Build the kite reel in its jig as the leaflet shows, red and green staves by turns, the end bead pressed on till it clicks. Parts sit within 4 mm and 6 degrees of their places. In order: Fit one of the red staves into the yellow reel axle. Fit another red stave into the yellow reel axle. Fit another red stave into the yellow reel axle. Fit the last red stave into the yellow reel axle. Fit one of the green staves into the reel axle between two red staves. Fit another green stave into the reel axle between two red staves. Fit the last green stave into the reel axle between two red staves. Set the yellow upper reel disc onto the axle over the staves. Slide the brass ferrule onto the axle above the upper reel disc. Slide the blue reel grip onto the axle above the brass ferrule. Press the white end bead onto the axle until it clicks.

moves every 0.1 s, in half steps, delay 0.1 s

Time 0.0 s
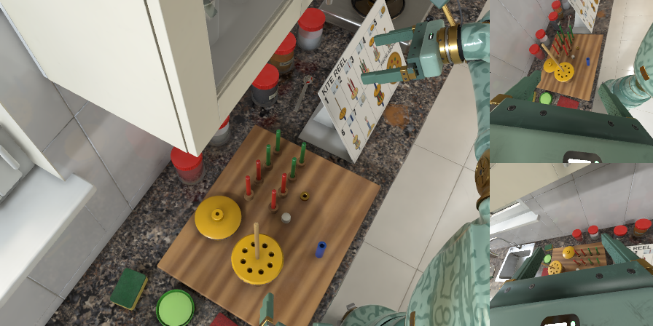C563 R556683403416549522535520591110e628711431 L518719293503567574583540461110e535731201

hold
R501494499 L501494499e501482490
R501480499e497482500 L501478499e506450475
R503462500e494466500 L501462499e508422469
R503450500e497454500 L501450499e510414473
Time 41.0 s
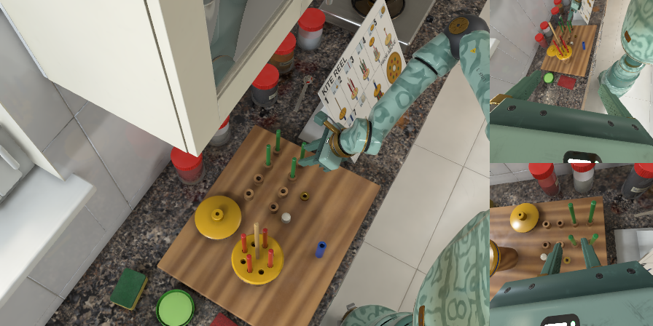C563 R531780406443579522538501593036e612699430 L511705244503566575583540461110e564699166

R467546510499500501500
R467546510
R479530507
R492514506
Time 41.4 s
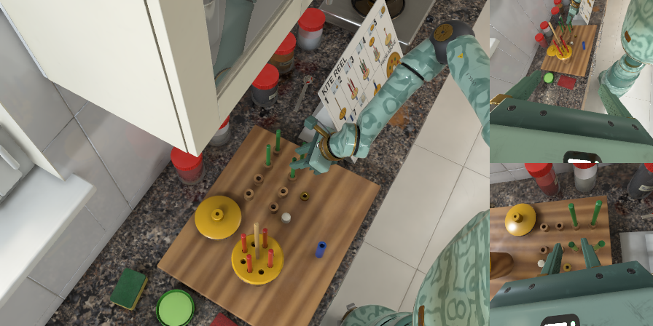C563 R525788408443579522538501593036e606702429 L510705244503566575583540461110e564699166

hold
R501500499
R501500499500500500464
hold
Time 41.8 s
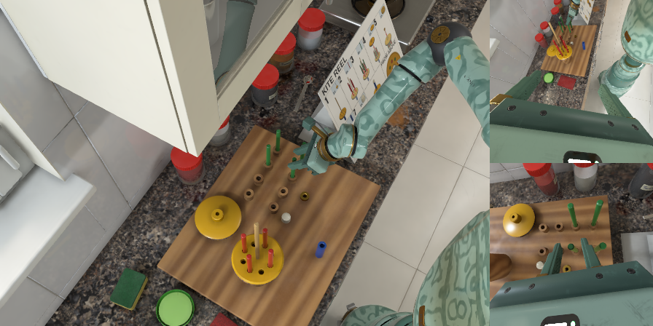C563 R525790408443579522538501593036e604703428 L511704244503566575583540461110e564699166

R500498500
hold
hold
hold
R500472500
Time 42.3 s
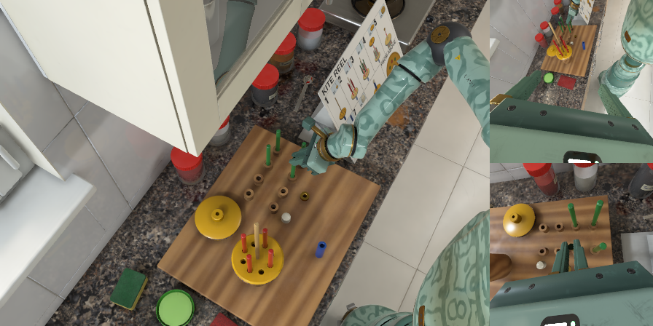C563 R525789408443579522538501593011e604703428 L511705244503566575583540461110e564699166

R499444496
R490436479500502500500
R479442456500504500500e473482496
R469440438501506499500e446480489
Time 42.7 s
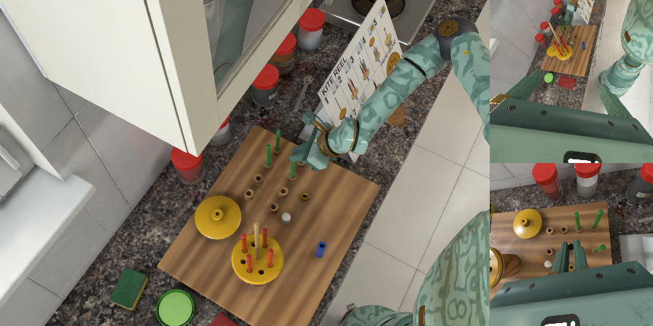C563 R523779405443579522538502592011e607700429 L511704244503566575583540461110e564699166

R462434428501510499500
R460430424500512500500
R463430424500514500500
R462430425501516499500
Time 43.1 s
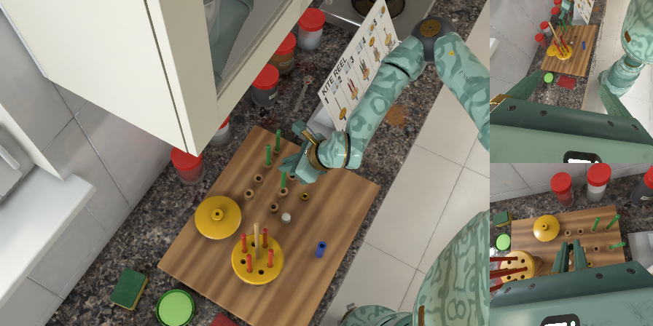C563 R516765390445579526545502589011e594696425 L511705244503566575583540461110e564699166

R460430424503516500500
R459430425501518501500
R460432426500520500500e418450435
R460432426500522500500e421442424
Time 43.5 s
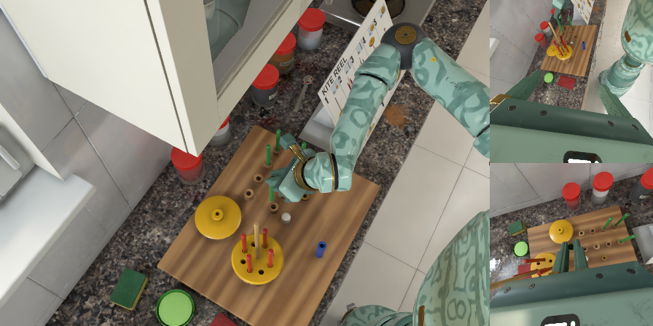C563 R508750374449579534556501583011e575689415 L511705244503566575583540461110e564699166

R460432424500522500500e426438412
R459434422500522500500e435444407
R455436421500522500500
R455450421500520500500
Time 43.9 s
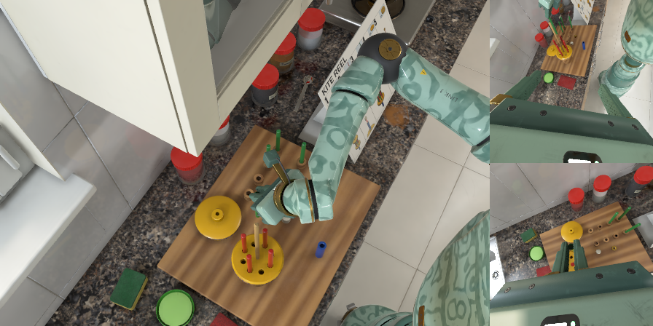C563 R499736357455579542569501572011e560676397 L511705244503566575583540461110e564699166

R458464424500520500500
R463488438500516500500
R470516453499512501500
R480552469499512501500
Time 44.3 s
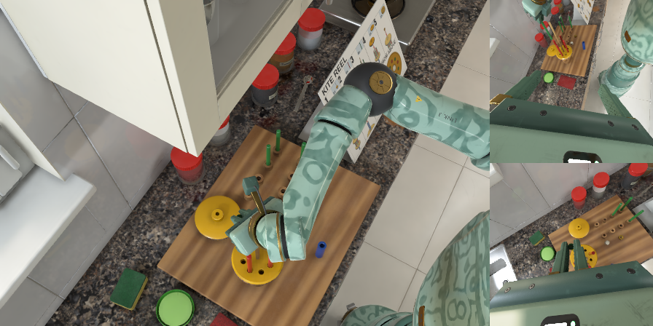C563 R490731342462579547578500562011e551671377 L511705244503566575583540461110e564699166

R489578483499514501500
R497594494501516501500
R504596501500514500500
R508582506500510500500
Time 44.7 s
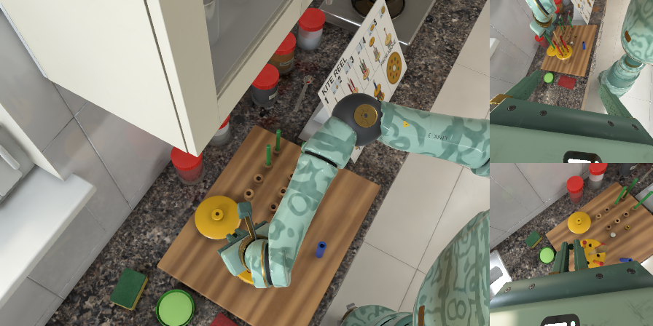C563 R488747339467579552585501553011e546680367 L511705244503566575583540461110e564699166

R511564508499508501500
R510544507
R510528504500502500500
hold
